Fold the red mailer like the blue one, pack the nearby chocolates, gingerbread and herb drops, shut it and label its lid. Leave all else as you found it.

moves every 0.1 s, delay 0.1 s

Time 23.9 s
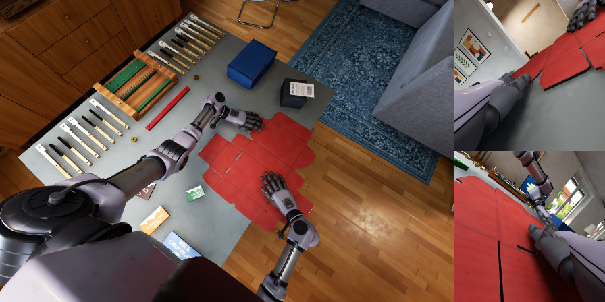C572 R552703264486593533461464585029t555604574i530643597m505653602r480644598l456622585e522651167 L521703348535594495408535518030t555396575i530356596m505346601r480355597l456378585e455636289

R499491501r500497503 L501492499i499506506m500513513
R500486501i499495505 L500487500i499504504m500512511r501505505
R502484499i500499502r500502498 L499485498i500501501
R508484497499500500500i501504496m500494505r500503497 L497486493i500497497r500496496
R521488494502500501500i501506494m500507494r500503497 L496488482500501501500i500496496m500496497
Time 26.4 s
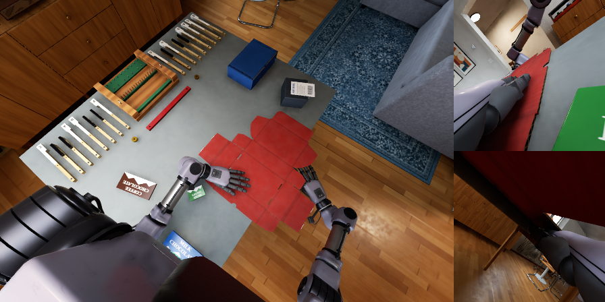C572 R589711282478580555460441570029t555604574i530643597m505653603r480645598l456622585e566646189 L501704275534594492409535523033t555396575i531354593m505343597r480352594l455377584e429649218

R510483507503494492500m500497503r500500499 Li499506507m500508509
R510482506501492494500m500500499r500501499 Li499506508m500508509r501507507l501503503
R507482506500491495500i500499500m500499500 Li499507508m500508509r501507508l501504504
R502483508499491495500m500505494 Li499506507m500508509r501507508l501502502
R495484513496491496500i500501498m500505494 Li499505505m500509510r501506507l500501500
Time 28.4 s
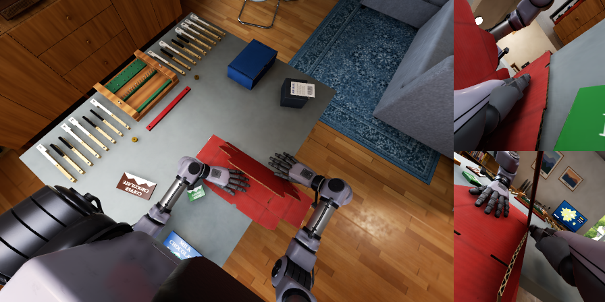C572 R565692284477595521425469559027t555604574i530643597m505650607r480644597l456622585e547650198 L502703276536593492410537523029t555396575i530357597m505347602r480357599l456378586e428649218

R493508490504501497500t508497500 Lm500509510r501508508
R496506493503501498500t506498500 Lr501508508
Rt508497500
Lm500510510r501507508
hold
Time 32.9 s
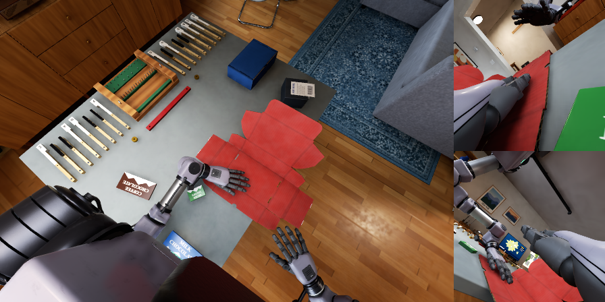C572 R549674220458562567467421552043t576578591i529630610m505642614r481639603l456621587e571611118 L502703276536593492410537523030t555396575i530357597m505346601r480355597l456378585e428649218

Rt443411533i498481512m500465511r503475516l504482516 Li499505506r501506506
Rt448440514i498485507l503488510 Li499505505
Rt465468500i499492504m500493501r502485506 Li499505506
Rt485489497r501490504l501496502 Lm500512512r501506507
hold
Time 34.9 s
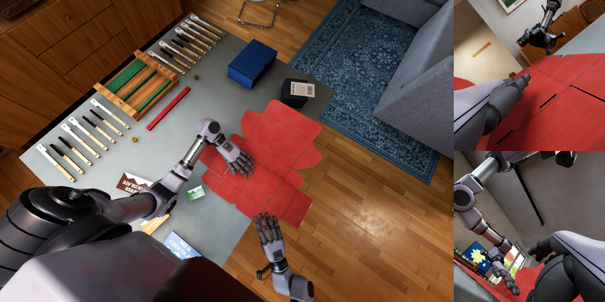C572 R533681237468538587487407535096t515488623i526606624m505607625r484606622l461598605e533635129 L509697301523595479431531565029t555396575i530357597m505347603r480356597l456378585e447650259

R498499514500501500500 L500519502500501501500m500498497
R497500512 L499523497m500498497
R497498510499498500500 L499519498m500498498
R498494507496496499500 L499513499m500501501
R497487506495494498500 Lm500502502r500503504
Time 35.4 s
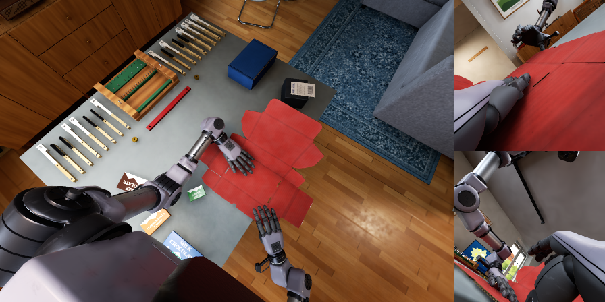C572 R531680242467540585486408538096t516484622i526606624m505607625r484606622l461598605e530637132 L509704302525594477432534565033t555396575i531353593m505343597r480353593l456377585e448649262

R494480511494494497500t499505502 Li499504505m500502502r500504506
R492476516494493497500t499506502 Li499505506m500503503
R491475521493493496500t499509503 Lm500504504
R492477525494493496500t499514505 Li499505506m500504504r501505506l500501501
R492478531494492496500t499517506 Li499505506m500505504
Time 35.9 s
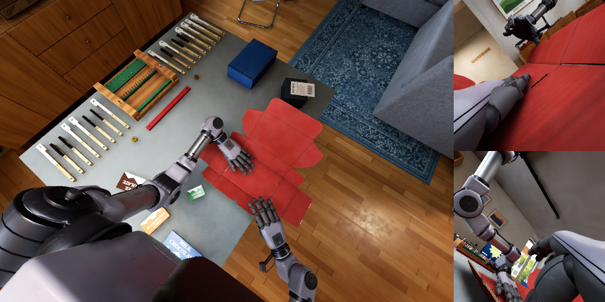C572 R527670249460553575476415547096t516479619i526606624m505607625r484606622l461598605e526638133 L509704303526593476432536564032t555396575i531355594m505344599r480353595l456378585e447649263

R492482533494491496500t499518506 Li499506506m500505505l500501501
R494488531494490496500t498514504 Lm500503502r501505505
R497493525494490495500t497510502 Li499506507m500505503r501505506
R499495523494489495500t496507502 Li499505506m500507507
R501497522494489495500t496505501 Lr501506507
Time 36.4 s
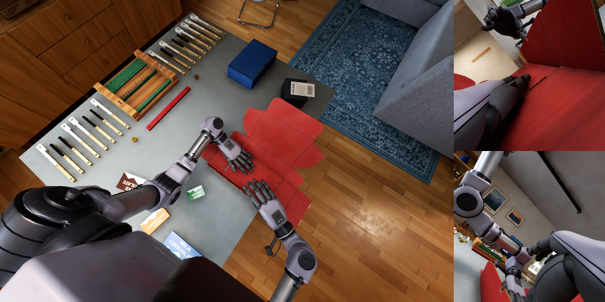C572 R524665262453564561461423551096t517493624i526606624m505607625r484606622l461599605e516647155 L509704303526594476431535564031t555396575i531355594m505345597r480353595l456378585e448649262

R505500521495490495500t496504501 Li499507507r501507507
R507504520496492496500t495503500 Li499507508m500507508r501507508
R508507518497494498500 Lm500507508
R509509516499495499500t495502500 Lm500507509r501507508
R508509512500496499500t495501500 Li499507508
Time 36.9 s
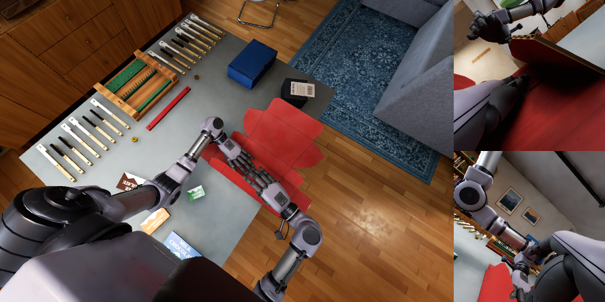C572 R527667271450571550451429551096t516492624i526606624m505607625r484606622l461599605e520651171 L510704302526593476432536564031t555396575i530355595m505345599r480354596l456378586e448649262

R506508508501497499500t495500500 Li499508509m500508509
R503505504t495499499 Lm500507508r501508508
R502503501t494498499 Li499508509
Rt493497498 Lm500508508l500499499
Rt492496498 Li499508509m500508509
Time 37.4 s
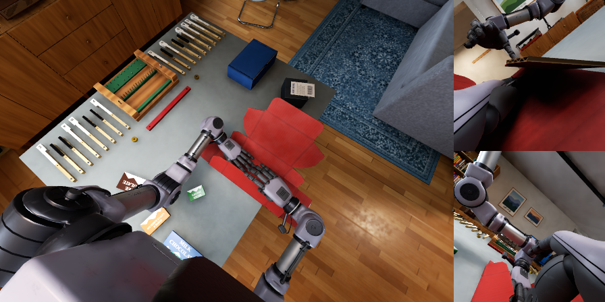C572 R529669273449571549450430550096t518494625i526606624m505607625r484606622l461599605e523652174 L510703302527593476432536564030t555396575i530356596m505346600r480355597l456378586e448649263

Rt492495498
R500503501t492495498 Li499507508r501507508
Rt491494497 Li499507507m500509509
R499500495 Lm500509510r501508508
R498495487t491494497
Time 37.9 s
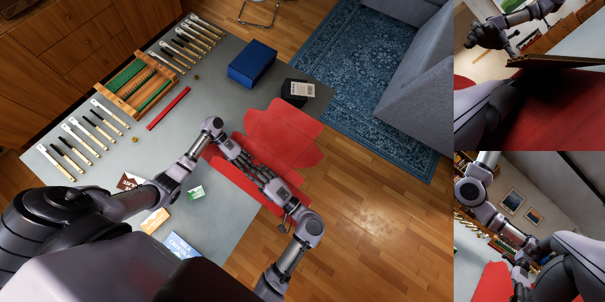C572 R529669274449571549450430550096t517492624i526606624m505607625r484606622l461599605e523652174 L510703302527593476432536564030t555396575i530356597m505346601r480355597l456378585e448649263

R496493477t492494497 Li499508508
R495494470
R494498467501500501500t498497499 Li499508508m500509510
R496502466502502502500t501499500 Li499508508
R499505464503503503500t502501501 Lm500509509
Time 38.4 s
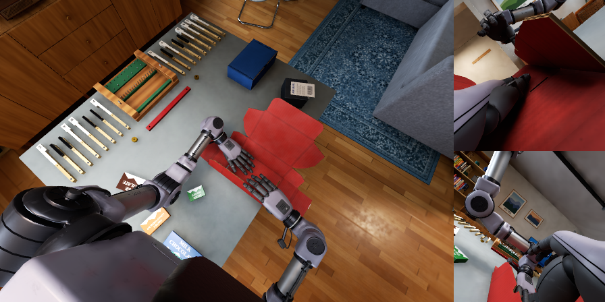C572 R527666260449570551451428549096t510488622i526606624m505607625r484606622l461599605e524649156 L510703302527593476432536564030t555396575i530357597m505346601r480356598l456378585e448649263

R504507464504505503500t503503501 Lm500510510
R511511463503505503500t504500501
R517514460503505503500 Lm500509509
R526513456
R533508452500501500500t501500500 Lm500510509
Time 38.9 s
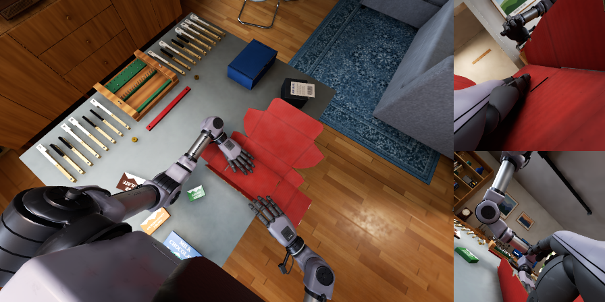C572 R534671240450564558458424549096t514488623i526606624m505607625r484606622l461599605e546634130 L510703302527593476432536564029t555396575i530357597m505346601r480356598l456378585e448649263

R535503458498500499500t501500500
R533501465497500498500
R533502479495498496500 Lm500511511
R534503494493496494500
R539504510490494490500
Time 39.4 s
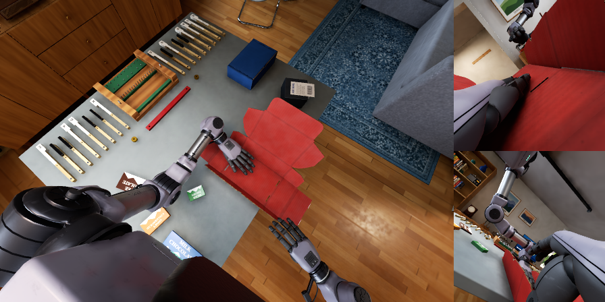C572 R553673227453571552452430553096t515488623i526606624m505607625r484606622l461600604e575614123 L510703302527593476432537564029t555396575i530357597m505347601r480356598l456378585e447649263

R548505521487492487500
R561503531484489483500
R571499538482488481500 Li499507507r501506507
R558496530485491485500
R526497513 Lm500511512
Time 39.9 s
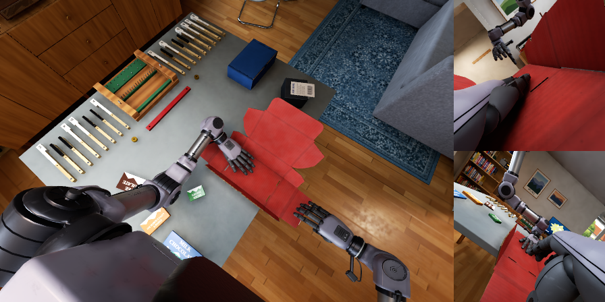C571 R583674241469592525428460556096t515488623i526606624m505607625r484606622l461600604e582627145 L510703302527593476432536564029t555396575i530357597m505346601r480356598l456378585e447649262

Lr501506507
R498501498500500499500 Lr501506506
Lm500510511r501507507
Lm500510510r501507508
R499501499 Lr501506506
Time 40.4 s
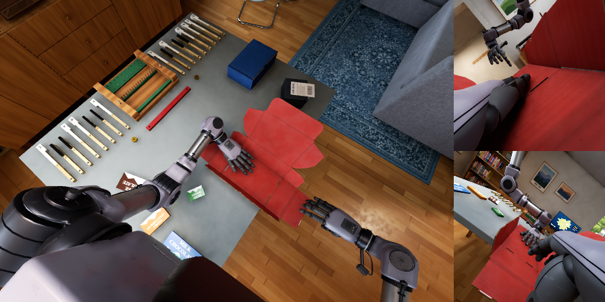C572 R584674241470593523427462556096t515488623i526606624m505607625r484606622l461600604e582628147 L510703302527593476432536564030t555396575i530357597m505346602r480356598l456378585e448649263

Lr501507507
Lr501510510
Rt511507502i500504498m500501500 Lm500510510r501505505
Rt541531500i502515493m500513498r499506498l499503498 Li499506507m500510510r501504504
Rt558561484i503529482m500527492r498516494l499506496 Lr501504503
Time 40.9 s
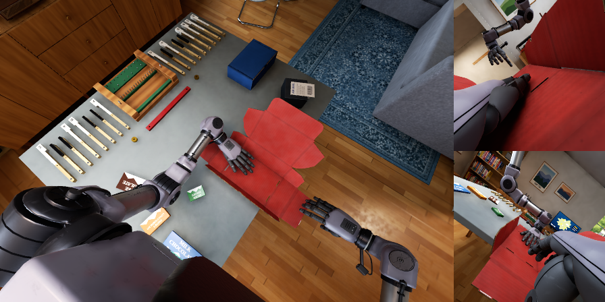C572 R584674241470593523427462556096t532497625i527612622m505611625r484608622l461601604e582628147 L510703302528593476433537564029t555396575i530358598m505347603r480357600l456378585e447649262

Rt544583464i503528480m500536483r498524488l497514490 Lr501504503
Rt501584453i502518485m500527484r497530479l495521482 Li499506506m500510509r501504503
Rm500515489l496518483 Li499505506r501504502
Ri500503496m500508492r499511489l498508491
Rt492507497i500500499m500505494r500504496 Li499506507r501504502
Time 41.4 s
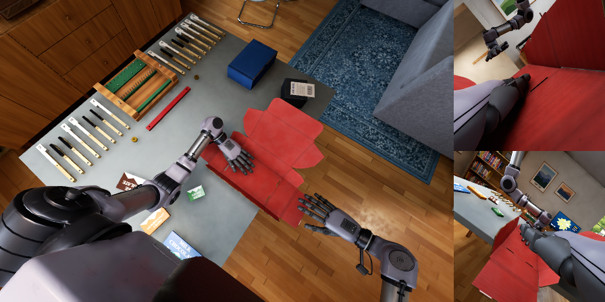C572 R584674241470593523427462556030t562600575i530640602m505650606r480643599l456622586e582628147 L510703302527593476432536564030t555396575i530356597m505346601r480356597l456378585e447649263

R499502499t495503499 Li499510510m500511511r501505504
R491517505498500499500t495503499i501505494 L492509497
R480536513497500497500m500501500 L487509497i499509509
R470543520497501496500t499501500 L482509498i499507507m500511511
R468537521498501496500t499500500 L482509498i499506506
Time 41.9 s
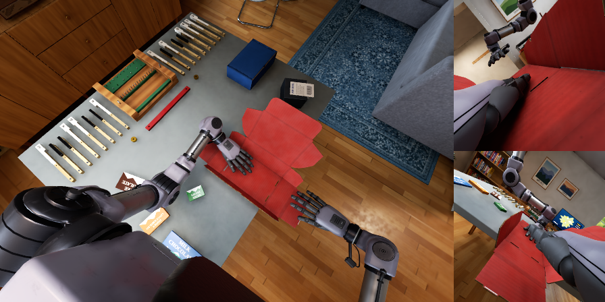C572 R578685246473594521426466558028t556604574i530641600m505654602r480645598l456622585e569640156 L508703302527593476432536564030t555396575i530356597m505346601r480356597l456378585e445650262

R464526525498500497500i500499500 L484509498m500512512r501504504
R459517530t499500500 L486509498i499506506r501504505
R456511533i500503496 Li499507507m500513513
R457508532500499500500t498501500 Lr501505506
R468508523t500501500 Li499508508m500514514
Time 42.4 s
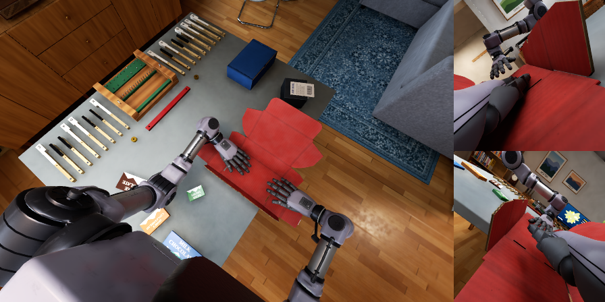C572 R558694261476595519424469558028t555604574i530640602m505654602r480645598l456622585e543652175 L506703302526594476431535563031t555396575i530356595m505345600r480355596l456378585e443650262

R478509515500499500500t501500500 Lm500515515r501505507
R488514506t501500500 Lr501506507
R494518502t501500500 Li499508509r501506507
R496522499 L494502499i499508509m500516515r501506507
R497522498t501499500 L496494500i499509509
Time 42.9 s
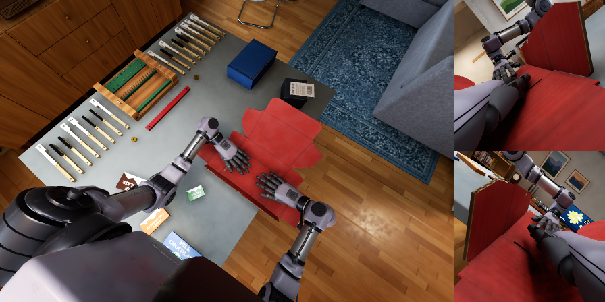C572 R553701265475595519424469557029t557604574i530642599m505654602r480645598l456622585e537653182 L505703302526594476431535563029t555396575i530357597m505346602r480356598l456378585e443650262

R497516498t499500500i500502497 L496489500m500515514
Rt498501500i500497503 L496486501i499505505
R497508498i500496504m500496504r500497503 L491484505502500502500i500503503m500511509r500498497
Rt498501500m500495505 L485484510501499501500i501495495m500505504r500496495
Ri499496504m500495505 L466488524501496501500i501492493m500493494r500496495
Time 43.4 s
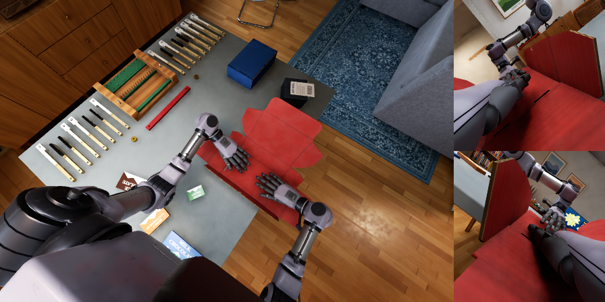C572 R553704265472594521425465556032t556604574i531645595m505656598r480647595l456622585e538652181 L502695305523595479430532564018t555396575i529364604m505362616r480358600l456378585e440650262

Rt501499500i499496504m500496504r500497504 L447494538500493501500i501493493m500488489r500497497
Rt501500500i499495504m500495507r500496504 L434498545500491501500m500488489
Ri500497501m500494508r501496505 L435501542500490500500m500493493
Rm500494507 L450502533500490500500
Rt499500500i500498501m500494507 L467502526500491500500
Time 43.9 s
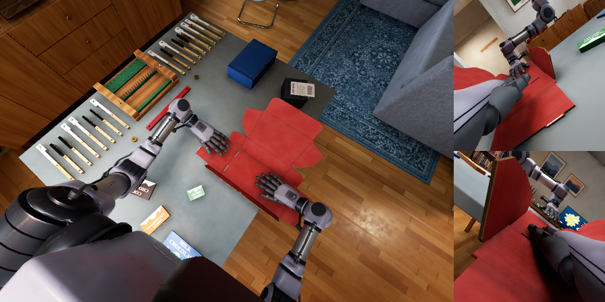C572 R552704265472594522425465556032t556604574i531645593m505656598r480647595l456622585e539652181 L474694324525595482421531553029t555396575i530357597m505347603r480355597l456378585e414642276

Ri500497502m500493508r501495506 L481501523500493500500
Ri500497503r501494506 L485500523501494500500
Ri500497504m500492510r501494507 L489500517501496500500
Ri499497505m500491510r501493507
hold
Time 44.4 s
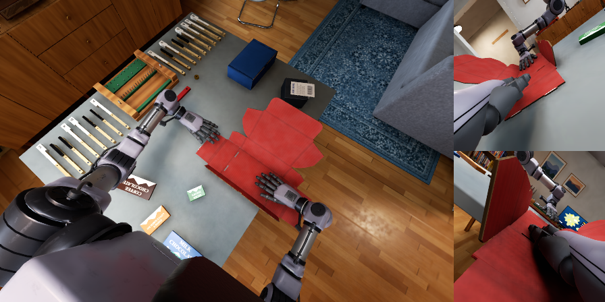C572 R552704265473594522425465556032t555604574i531645593m505656599r480646595l456622585e538652181 L468694333527595485417531546029t555396575i530357597m505347602r480355597l456378585e410638281

Ri499496505m500492509r501493508
Rm500490511
Ri499496505m500489511
Ri499496506r501493508
Ri499495506m500489511 L499501499
Rm500489511
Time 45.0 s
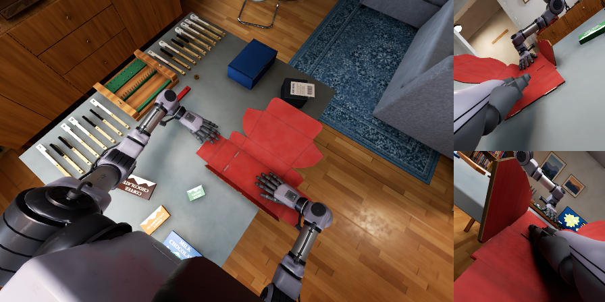C572 R552703265472593522425464556030t555604574i530644596m505654600r480645597l456622585e538652181 L468694333527595485417531546029t555396575i530357597m505347602r480355597l456378585e410638281

Ri499495506m500489511r501493507
Rm500489512
Ri499495506m500489512
L506500508500498500500
Ri499495506m500488512 L523500528500494500500
Rm500489511 L539500544500490500500
L545500545500490500500
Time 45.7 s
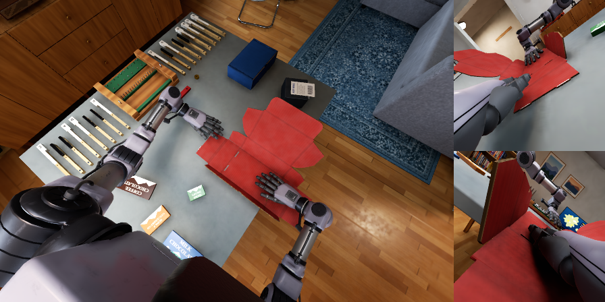C572 R552703266472593522425464556030t555604574i530644597m505654601r480644598l456622585e538652181 L476694343529595487414531540029t555396575i530357597m505347602r480355597l456378585e421637287

Rm500488511 L542501536500491501500
L536502524500493501500
Rm500488512 L531503511501495500500
L529503496501497500500
L528503485
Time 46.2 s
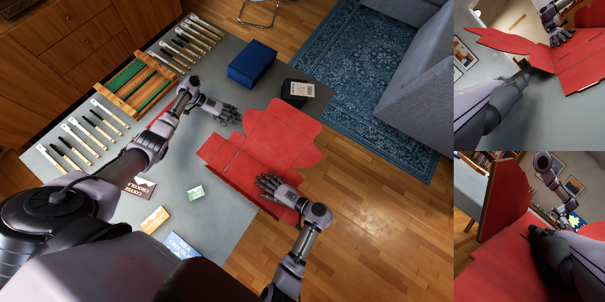C572 R552703266472593523425464556030t555604574i530644597m505654601r480644598l456622585e539652181 L495695354530595490410531530029t555396575i530357597m505347602r480355597l456378585e440634295

L526503479
L513501476500503500500
Rm500487512 L485497470500508500500
L464492467500511500500
Rr501495506 L464491467500511500500
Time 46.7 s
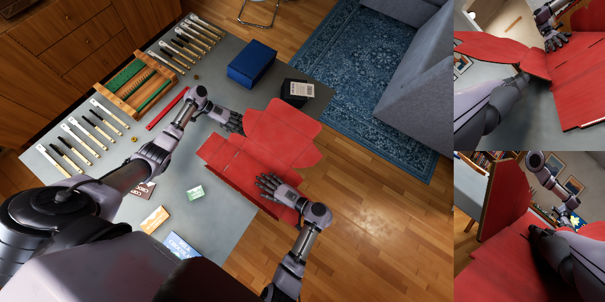C572 R552703266472593522425464556030t555604574i530643597m505654601r480644598l456622585e539652181 L495694341528595488412530538029t555396575i530357597m505347602r480355597l456378585e434641284

L480493470499508499500
Rm500487513 L493495471499505499500
Ri499495505m500487513r501495505 L497497467499502500500
Rr501496505 L496499462500497500500
L495501456500493500500i500499498
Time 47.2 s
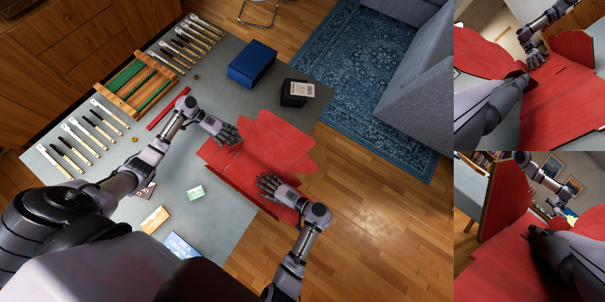C572 R552703266472593522425464556030t555604574i530643597m505654601r480645598l456622585e538652181 L490691325527595487415530543029t555396575i530357598m505347603r480355597l456378585e423645272

Rr501496504 L500503451499490500500i500499499m500499499
Rr501495505 L510504453499488499500
Rr501496504 L518506457500486500500
L522508464500486500500
L523509477500487500500
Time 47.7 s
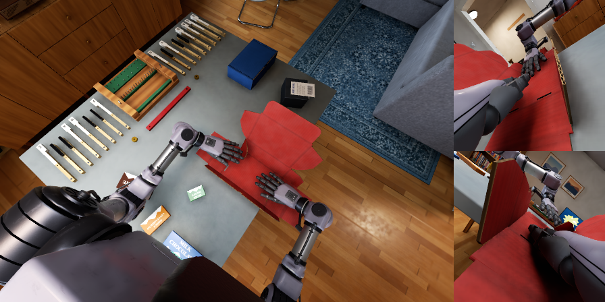C572 R552703266472593523425464556029t555604574i530643597m505653602r480644599l456622585e539652181 L496694302530595493408531522030t555396575i530356596m505347602r480355597l456378585e420651245

Rr500497503 L520509488500489500500
Rr500497502 L519509493500490500500
Rr500497502 L516507496500492500500
Rr500498501 L510505498500495500500r500501501
Rr500499500 L500500500500500500500
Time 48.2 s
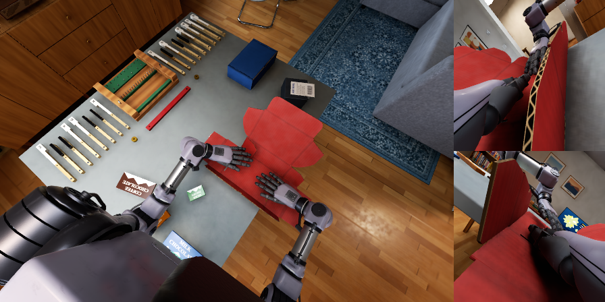C572 R552703266472593523425464556029t555604574i530643597m505653602r480644599l456622585e538652181 L505697299531595497405531507030t555396575i530356597m505347602r480355597l456378585e431652234

Rr500500498 L486494502500507501500
Rr500501497 L475490510501513501500
Rr500501496 L466490527500517500500
Rr500502496 L465491539500518500500
Rr500503494 L467490544500517500500
